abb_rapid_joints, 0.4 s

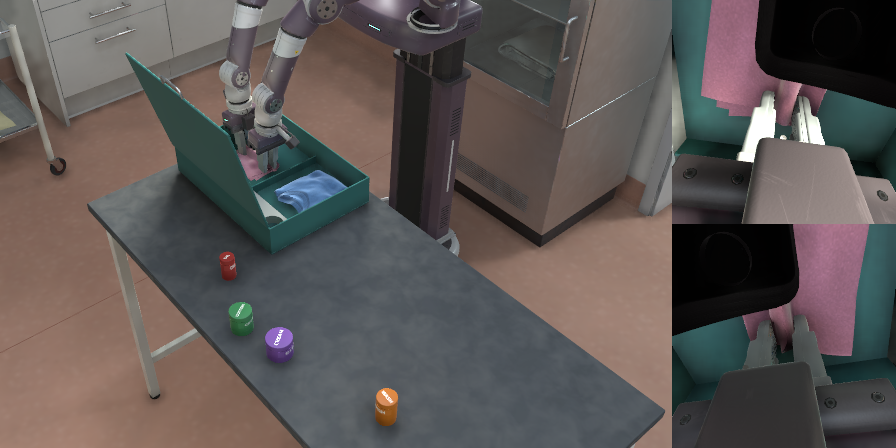R joints -14 70 24 61 14 24 -89, 495 -58 22, -1 10 -99, 100 0 -1, 20. L joints -16 71 23 62 15 23 -88, 496 43 23, 1 -11 -99, -100 0 -1, 20. Torso joints 869. Base. Camera 1411 1486 1317, -47 -58 -66, -78 62 0
T_ROB_R: MoveAbsJ [-14.0,70.3,24.1,61.2,14.5,23.8,-89.3], vmax, fine, tool0;
T_ROB_R: g_MoveTo 19.9;
T_ROB_L: MoveAbsJ [-15.8,70.8,22.9,62.0,15.2,22.7,-88.1], vmax, fine, tool0;
T_ROB_L: g_MoveTo 19.7;
Set_torso [868.6];
Set_base [0.0,0.0,0.0];

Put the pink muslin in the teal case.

T_ROB_R: MoveAbsJ [-14.3,68.5,26.2,63.5,16.3,21.3,-90.8], vmax, fine, tool0;
T_ROB_R: g_MoveTo 33.6;
T_ROB_L: MoveAbsJ [-16.3,69.1,25.0,64.1,16.8,20.2,-89.4], vmax, fine, tool0;
T_ROB_L: g_MoveTo 34.2;
Set_base [-0.1,-0.2,0.0];
